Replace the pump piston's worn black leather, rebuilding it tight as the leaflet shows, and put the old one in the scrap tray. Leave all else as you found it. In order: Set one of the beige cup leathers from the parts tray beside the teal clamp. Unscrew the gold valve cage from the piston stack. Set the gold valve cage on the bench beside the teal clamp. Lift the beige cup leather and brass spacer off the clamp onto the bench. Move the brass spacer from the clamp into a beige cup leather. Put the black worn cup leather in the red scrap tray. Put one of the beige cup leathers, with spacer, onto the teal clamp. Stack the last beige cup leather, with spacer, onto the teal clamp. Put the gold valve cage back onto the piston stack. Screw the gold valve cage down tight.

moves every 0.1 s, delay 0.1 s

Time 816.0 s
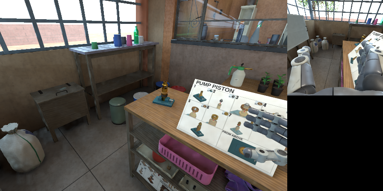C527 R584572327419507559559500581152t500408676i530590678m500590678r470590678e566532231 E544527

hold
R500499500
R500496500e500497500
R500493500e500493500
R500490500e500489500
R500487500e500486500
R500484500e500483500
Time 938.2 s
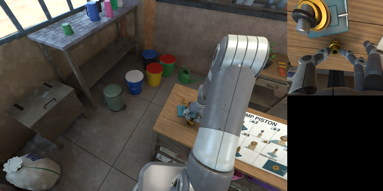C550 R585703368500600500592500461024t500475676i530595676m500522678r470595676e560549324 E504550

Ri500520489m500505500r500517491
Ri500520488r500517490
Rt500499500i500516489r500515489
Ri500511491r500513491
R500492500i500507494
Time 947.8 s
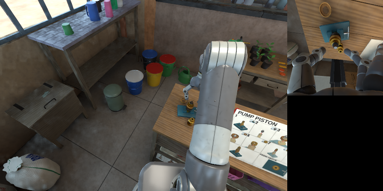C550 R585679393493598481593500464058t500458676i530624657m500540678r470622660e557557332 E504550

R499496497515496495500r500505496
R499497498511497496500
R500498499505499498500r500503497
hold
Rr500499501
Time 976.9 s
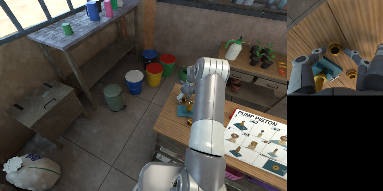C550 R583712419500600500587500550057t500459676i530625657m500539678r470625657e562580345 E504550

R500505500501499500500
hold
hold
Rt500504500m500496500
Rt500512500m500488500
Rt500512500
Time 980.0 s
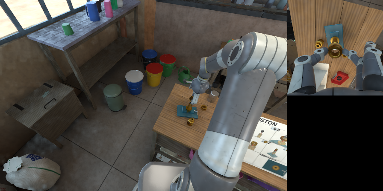C550 R585676393500600500533500594042t500466675i530601674m500532677r470596676e566546317 E504550

R499510499
R499513500
R500512501
R500512500
R500513500
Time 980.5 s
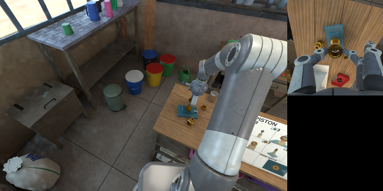C550 R585682393500600499534501594042t500466675i530601674m500532677r470596676e567548320 E504550

R499517500
R499521500
R500524500
R500525500
R500521499
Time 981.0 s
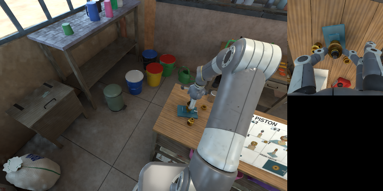C550 R584692393499600499534501594042t500466675i530601674m500532677r470596676e569553325 E504550

R500514499
R500507500
hold
hold
Rt500524492i500505497m500464486r500499500
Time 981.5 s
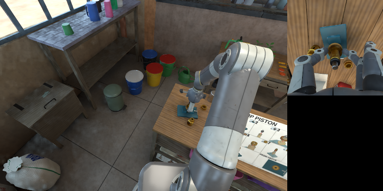C550 R584699393500600500534501594042t500466675i530601674m500532677r470596676e570557328 E504550

Rt500508498i500502499m500487497
Rt500499500i500501500m500501500r500501500
Rt500498500i500499500m500502500r500501500
Rt500497500m500502500
Rt500496500i500497502m500503500
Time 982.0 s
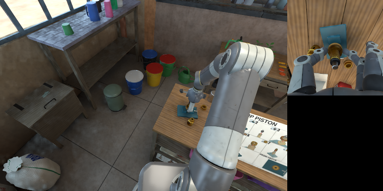C550 R584699393500600500534500594047t500464676i530602674m500534678r470596676e570557328 E504550

Rt500495500i500510494m500505500r500514492
Ri500515490m500504500r500520487
Ri500518487r500520487
Rr500515489
R500498499i500506495r500509493
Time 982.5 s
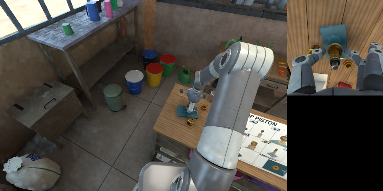C550 R584699393500600500534500594057t500459676i530613666m500539678r470614665e570557328 E504550

R500490499i500505495r500505495
R500480500i500505496r500503497
R500472500i500505496
R500467500i500505496
R500465500500497500500i500504496
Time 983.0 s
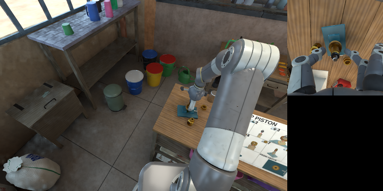C550 R584691393500600500534500594057t500459676i530621661m500539678r470624657e569552324 E504550

R502465501500493500500
R509467503500488500500i500503497
R518474505499483500500i500503497
R526498506499481500500
R530522507500482500500r500501500e526520511
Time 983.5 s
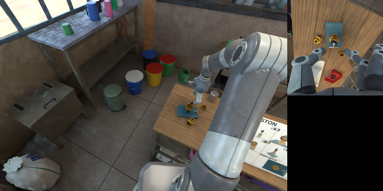C550 R589673394500600500516500599057t500459676i530621660m500539678r470624657e569545317 E504550

R531534508500482500500e529526514
R530535508500482500500i500503497
R529535507500482500500
R529534507501482500500
R530534507501482499500i500503497
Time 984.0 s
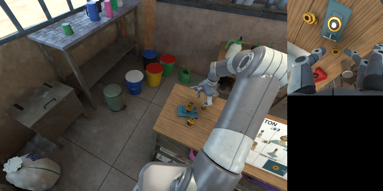C550 R605689398499600499480501598057t500459676i530620662m500539678r470625657e583560324 E504550

R527532507501483499500
R520525505501487500500i500503497
R514517503501491500500i500503497
R507508501501495499500i500503497
hold
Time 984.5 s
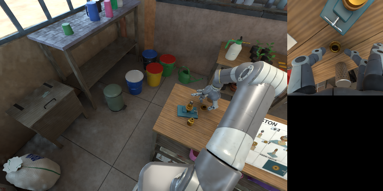C550 R618705401499600499454500589057t500459676i530617664m500539678r470625657e593574328 E504550

Ri500505496
R500499500i500506495
R501500500i500506495
R501503500i500505496
R500507500i500505496
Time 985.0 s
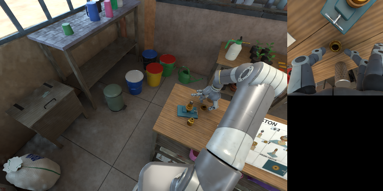C550 R618705401500600500452500588057t500459676i530619662m500539678r470625657e593574328 E504550

R500515501i500504496
R500521501
R500519500i500503497
R500511500i500505496
R500505500
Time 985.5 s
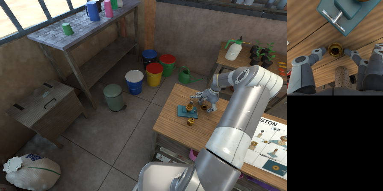C550 R618713401500600500452500588057t500459676i530621660m500539678r470625657e594579330 E504550

Ri500502498
hold
Rt500504500m500496500
Rt500512500m500489500
Rm500489500
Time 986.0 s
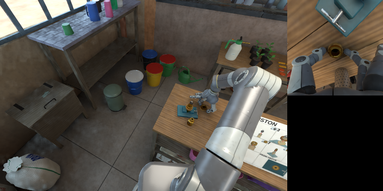C550 R619714401500600500452500588054t500460676i530624657m500537678r470625657e595580330 E504550

Rt500504499m500493498r500499501
Rt500514496i500495504m500476492r500496503
Rt500525491i500493506m500460483r500493506
Rt500529489i500492506m500457481r500493506
Rt500532488i500492506m500455480r500492506
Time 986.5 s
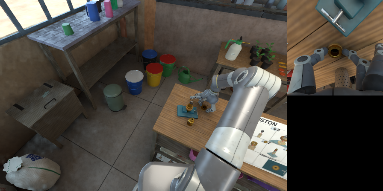C550 R619715401500600500453500588043t500465675i530619662m500531677r470620661e594580331 E504550

Ri500492506r500492506
Ri500492505r500492506
Ri500492505r500492505
R500498500i500492505
R500488500500499500500i500492505
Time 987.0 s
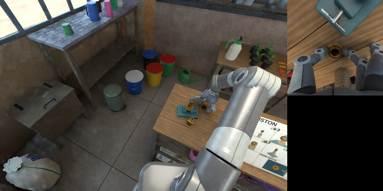C550 R619715401500600500453500588042t500466675i530607670m500531677r470607671e594580331 E504550

R499476499500496500500i500492505r500495503
R496466499500490500500i500494503r500494503
R492460498500485500500
R483462495500482500500r500496502
R474466493499482500500i500498501r500496502
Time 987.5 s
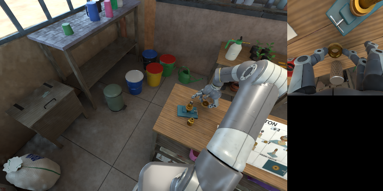C550 R616699401500600501438500578042t500466675i530597676m500531677r470599674e593571326 E504550

R470470492499482500500
R468471492499482501500
R467472492499482501500
R467472492500482500500
R467472492500482500500
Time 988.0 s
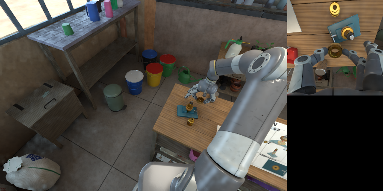C550 R599682396500600500414500552042t500466675i530595676m500531677r470596676e586556318 E504550

R468474492499482500500
R474489493499484500500
R482505495499488501500
R491508498499493501500
R498503500
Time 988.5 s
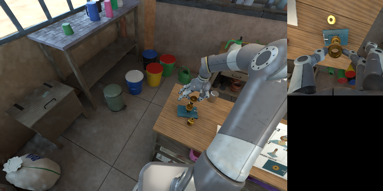C550 R585676392500600500403500525042t500466675i530595676m500531677r470596676e580548313 E504550

hold
hold
R500505500
R499511500
R499513500e506507504
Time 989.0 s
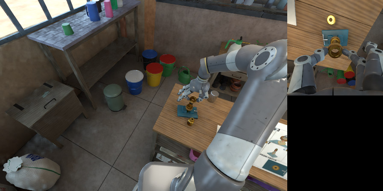C550 R585678393500600500403500524042t500466675i530595676m500531677r470596676e581549314 E504550

R500512500
R500512500
R499513500
R499517500
R500520500
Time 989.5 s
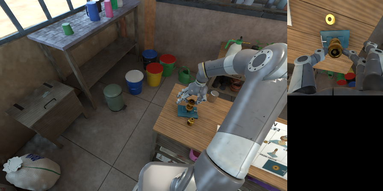C550 R584686393500600499403500524042t500466675i530595676m500531677r470596676e583553317 E504550

R500519500
R500514500501500500500
R499507499
hold
hold
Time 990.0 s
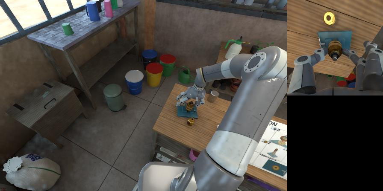C550 R584693393500600500403500524042t500466675i530595676m500531677r470596676e584557320 E504550

R500500500t500516496m500476493
Rt500501500m500499500
Rt500498500m500501500
Rt500497500m500502500
Rt500497500m500502500
Rt500495500i500508496m500505500r500508496
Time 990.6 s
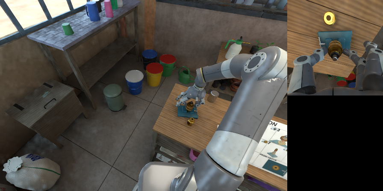C550 R584693393500600500403500524048t500463675i530595676m500534678r470596676e584557320 E504550

Ri500517491r500517490
Ri500521487r500520487
Ri500517487r500516489
Ri500510492r500512491
R500495500i500509493r500508494
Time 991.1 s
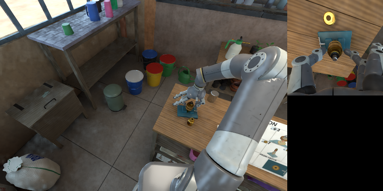C550 R584693393500600500403500524057t500459675i530615665m500539678r470618663e584557320 E504550

R500486500r500505496
R500477500500499500500t500508500i500505495m500492500
R500473499t500502500m500496500
R500472499500495500500t500512498i500497502m500482496r500498502
R500474499499488500500t500504500i500501499m500496500r500500499
